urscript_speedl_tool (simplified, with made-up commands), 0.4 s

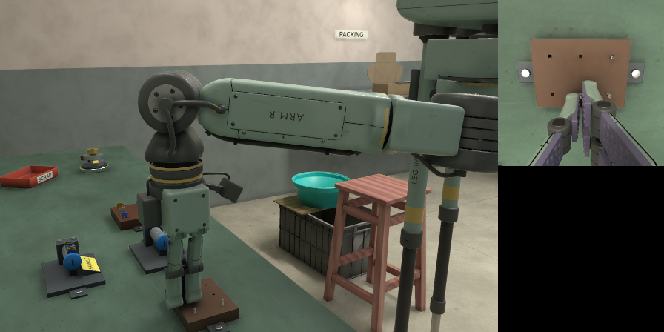R -88 303 518, 0 100 0, 47 0 -88, 2. Camera 1158, 0 25 97, 100 0 0

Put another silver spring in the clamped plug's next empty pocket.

speedl(in_tool([0.001, -0.013, -0.066, 0.00, 0.00, 0.00]), a=5)
rq_move(255)
